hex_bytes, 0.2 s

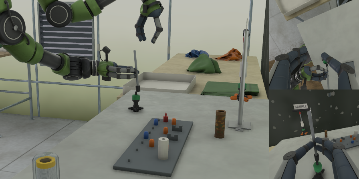R -2 235 1302, 88 3 -48, -48 3 -88, 2, tips 0 -9 145, 12 10 146, -12 10 146. L 54 126 1475, -8 99 7, 75 10 -65, 38, tips 0 28 145, 12 -27 147, -12 -27 147. Base. Camera 380, 0 22 97, 100 -1 0

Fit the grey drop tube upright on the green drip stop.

7B78008057FE80080DFFF800800800800800800800800800800800800800800800B22800800800800800800800800800800800800
